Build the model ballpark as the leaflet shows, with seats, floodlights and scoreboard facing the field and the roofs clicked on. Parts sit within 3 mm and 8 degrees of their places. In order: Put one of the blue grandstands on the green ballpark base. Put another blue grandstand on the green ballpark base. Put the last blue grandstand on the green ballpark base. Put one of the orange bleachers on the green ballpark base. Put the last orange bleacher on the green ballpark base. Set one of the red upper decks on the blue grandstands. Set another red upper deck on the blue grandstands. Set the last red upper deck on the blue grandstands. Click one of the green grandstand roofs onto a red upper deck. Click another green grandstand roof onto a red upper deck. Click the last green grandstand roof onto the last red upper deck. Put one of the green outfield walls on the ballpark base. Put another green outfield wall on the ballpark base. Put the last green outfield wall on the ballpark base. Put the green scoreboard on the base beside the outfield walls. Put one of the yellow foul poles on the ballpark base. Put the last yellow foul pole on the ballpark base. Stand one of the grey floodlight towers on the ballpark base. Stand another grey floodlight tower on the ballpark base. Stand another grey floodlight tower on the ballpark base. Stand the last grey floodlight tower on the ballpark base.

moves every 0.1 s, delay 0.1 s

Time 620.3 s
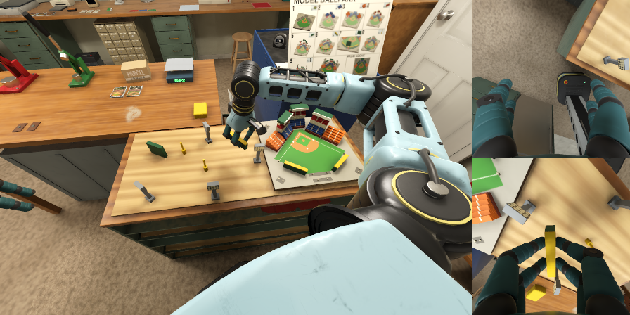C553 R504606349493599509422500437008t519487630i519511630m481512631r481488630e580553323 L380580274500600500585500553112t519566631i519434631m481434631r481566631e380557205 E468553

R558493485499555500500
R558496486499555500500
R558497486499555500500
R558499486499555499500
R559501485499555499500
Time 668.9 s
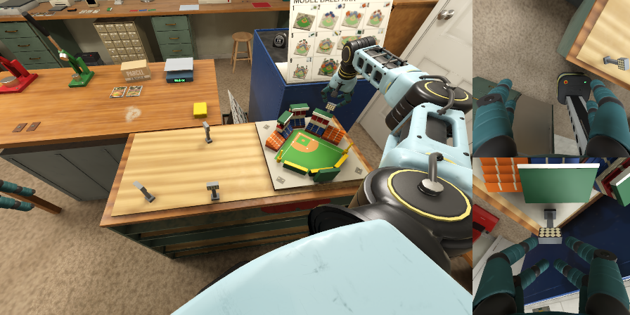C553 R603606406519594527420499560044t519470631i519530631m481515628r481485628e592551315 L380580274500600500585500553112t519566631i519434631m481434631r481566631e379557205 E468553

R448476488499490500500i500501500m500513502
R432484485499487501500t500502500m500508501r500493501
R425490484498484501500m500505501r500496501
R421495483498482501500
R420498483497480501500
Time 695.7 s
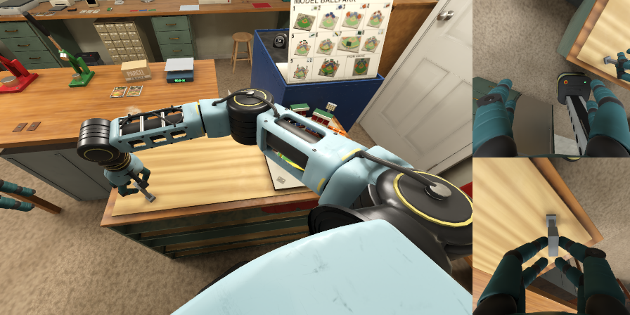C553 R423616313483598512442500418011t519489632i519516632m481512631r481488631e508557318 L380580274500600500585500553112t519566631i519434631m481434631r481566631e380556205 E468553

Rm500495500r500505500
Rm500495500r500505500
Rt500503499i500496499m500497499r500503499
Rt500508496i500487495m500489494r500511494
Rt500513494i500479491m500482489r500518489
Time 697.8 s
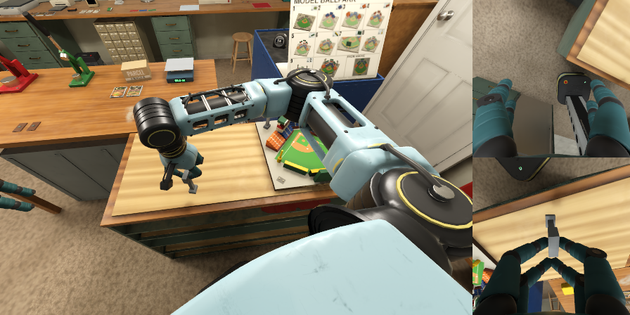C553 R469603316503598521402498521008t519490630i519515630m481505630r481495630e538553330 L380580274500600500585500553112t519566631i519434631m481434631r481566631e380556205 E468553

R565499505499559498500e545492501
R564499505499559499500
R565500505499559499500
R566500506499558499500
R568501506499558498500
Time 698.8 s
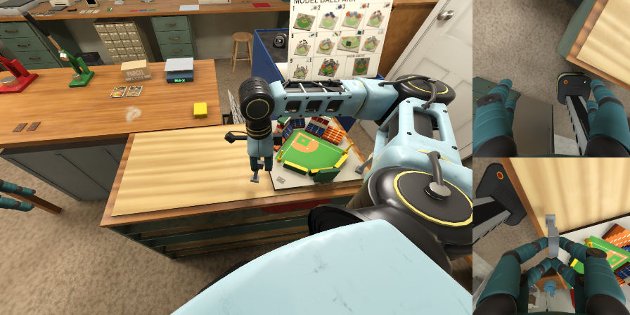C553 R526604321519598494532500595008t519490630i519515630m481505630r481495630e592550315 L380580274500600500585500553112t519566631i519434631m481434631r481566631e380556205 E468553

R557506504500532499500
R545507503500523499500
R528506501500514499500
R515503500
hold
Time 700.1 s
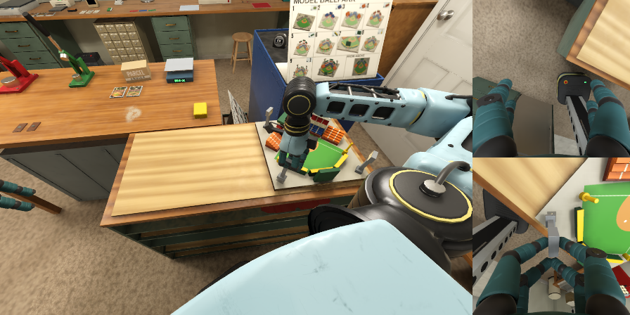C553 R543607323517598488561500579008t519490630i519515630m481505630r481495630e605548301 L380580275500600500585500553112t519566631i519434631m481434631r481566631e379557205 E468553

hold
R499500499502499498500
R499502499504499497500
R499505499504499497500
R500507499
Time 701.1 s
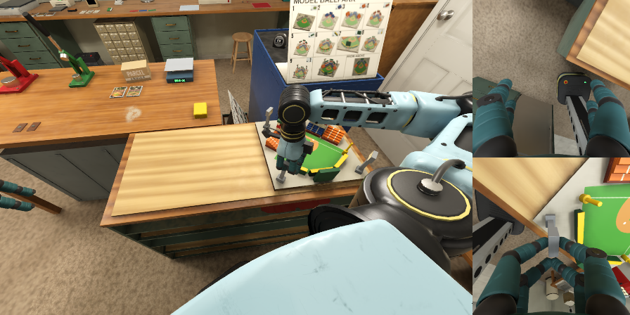C553 R543611323520598492560495580008t519490630i519515630m481505630r481495630e604548302 L380580275500600500585500553112t519566631i519434631m481434631r481566631e379557205 E468553

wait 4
R500499499t500506497i500488495m500490495r500510495
Rt500500499i500501500m500501500r500501500
R500498499t500498500i500502500m500502500r500498500
Rt500496500i500504500m500504500r500496500
Rt500489501i500510500m500513500r500486500
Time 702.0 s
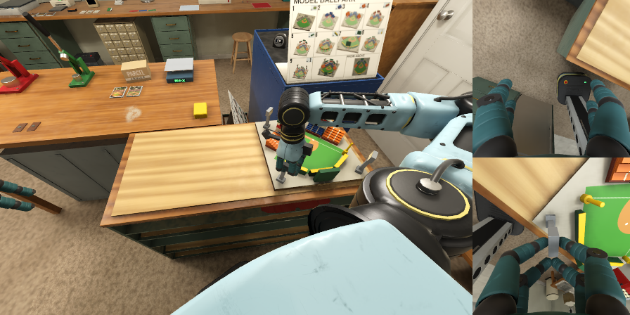C553 R543612323520598492560495580012t519489630i519517631m481507630r481494631e604548302 L380580275500600500585500553112t519566631i519434631m481434631r481566631e379557205 E468553

Rt500476501i500523500m500525501r500474501
Rt500477501m500527501r500473501
Ri500513500r500480500
Rm500511500
Rr500495500
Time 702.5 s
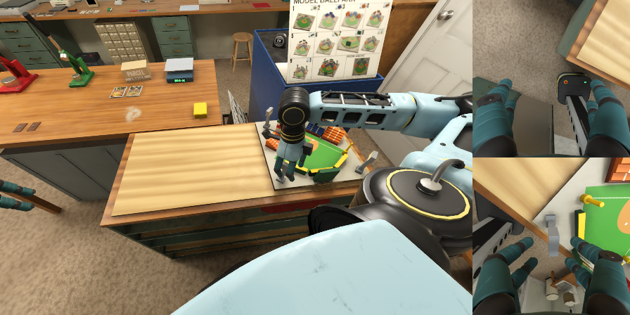C553 R543611323520598492560495580058t519463631i519538631m481534631r481466631e604548302 L380580275500600500585500553112t519566631i519434631m481434631r481566631e379557205 E468553

Rm500503500
hold
Rr500499500
R500498499
R500490499
R500477499501500501500
R499460501502500503500
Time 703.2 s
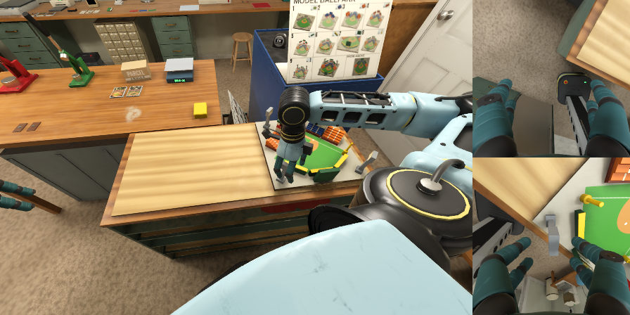C553 R543611323520598492560495580059t519462631i519538631m481538631r481462631e604548302 L380580275500600500585500553112t519566631i519434631m481434631r481566631e379557205 E468553

R496445503503500505500
R487437508503500508500
R475438516503500510500
R462452523504500510500
R453471529504500510500
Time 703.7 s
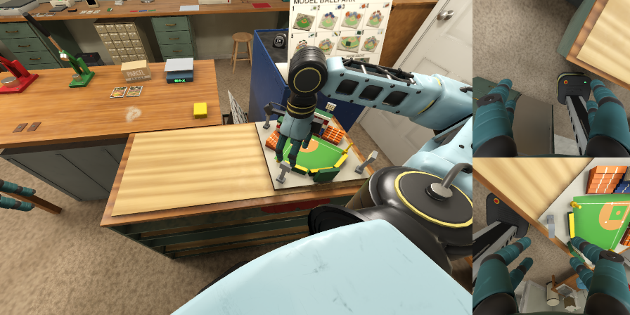C553 R539590326511599496560496580059t519462631i519538631m481538631r481462631e604546303 L380580275500600500585500553112t519566631i519434631m481434631r481566631e379557205 E468553

R453491529503500508500
R460505524502500506500e473501526
R472510516502500504500
hold
hold
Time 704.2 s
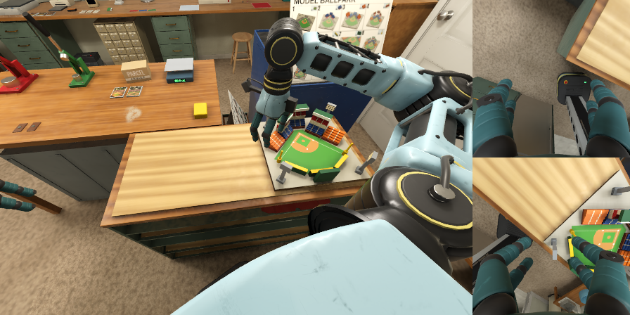C553 R522586336502600499561500580059t519462631i519538631m481538631r481462631e593547314 L380581275500600500585500553112t519566631i519434631m481434631r481566631e380557204 E468553

hold
hold
hold
hold
hold
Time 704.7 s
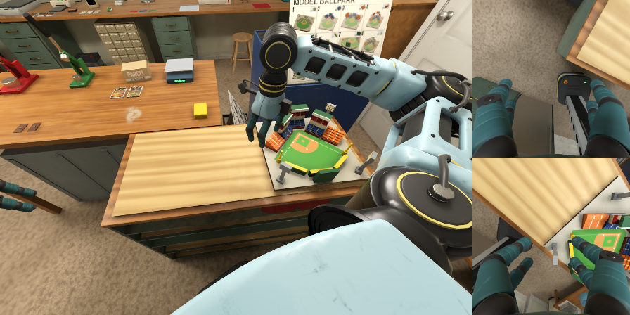C553 R520587337500600500561500580059t519462631i519538631m481538631r481462631e592548315 L380581275500600500585500553112t519566631i519434631m481434631r481566631e380557205 E468553

hold
hold
hold
hold
hold
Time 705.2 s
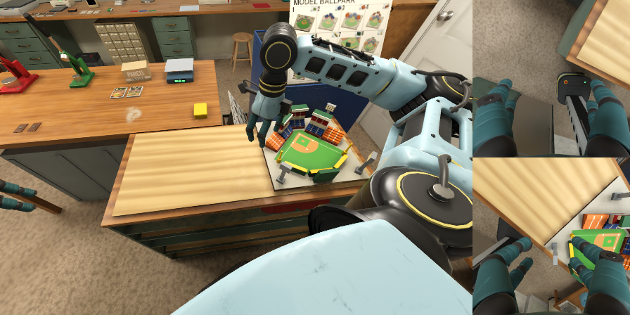C553 R520587337500600500561500580059t519462631i519538631m481538631r481462631e592548315 L380581275500600500585500553112t519566631i519434631m481434631r481566631e380557205 E468553

done
